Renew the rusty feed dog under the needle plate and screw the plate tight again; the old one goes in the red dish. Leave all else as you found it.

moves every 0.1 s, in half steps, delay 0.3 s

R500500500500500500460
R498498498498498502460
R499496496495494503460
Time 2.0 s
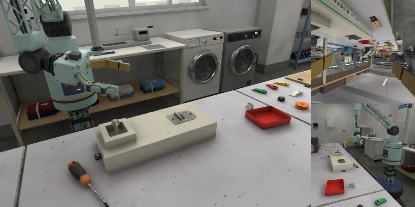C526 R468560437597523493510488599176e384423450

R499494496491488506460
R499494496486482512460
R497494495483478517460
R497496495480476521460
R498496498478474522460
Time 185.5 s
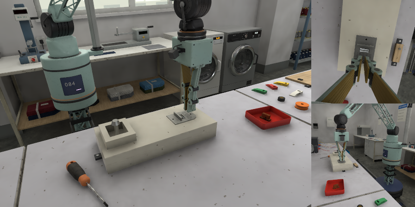C526 R528584422500600500457500590008e456430486

R502520502
R500514500
R500508500
R500508500
hold
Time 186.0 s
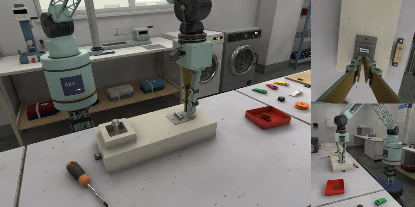C526 R528586422500600500457500590008e457432486

hold
R500502500500500500510
R500502500500500500505
hold
hold
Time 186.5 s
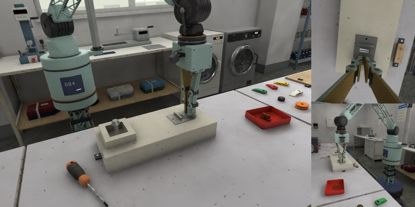C526 R528587422500600500457500590007e457433485

hold
hold
R500490500500500500505
R500478502
R492464509
R480462519498500500500
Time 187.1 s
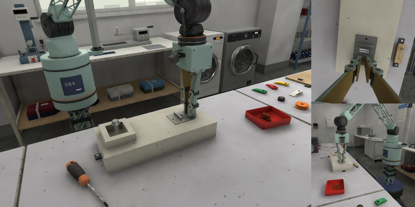C526 R528588422500600500457500590013e457433485

R459468537498500498500
R440482554
R428500564
R427514568
R429528567
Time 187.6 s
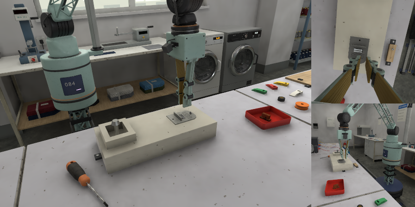C526 R524580427501600499457502590018e452424490

R432540563
R444550551
R461554536505500505500
R478544519
R493530507503500505500
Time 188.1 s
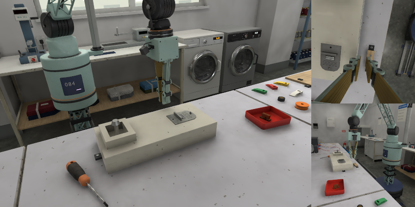C526 R503586446502600498457503590018e445411497

R498514502
hold
hold
hold
R502512500
